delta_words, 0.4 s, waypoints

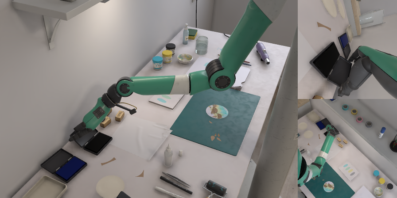R -280 914 1006, -59 74 31, -48 -2 -88, 75, tips 21 -8 153, 22 121 155, 8 54 90. Camera 967, 0 60 80, 100 0 0

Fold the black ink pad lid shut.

R right 12 up 10 near 8 tipaway 5 tipleft 9 close 2t500502500i500502499m500500500
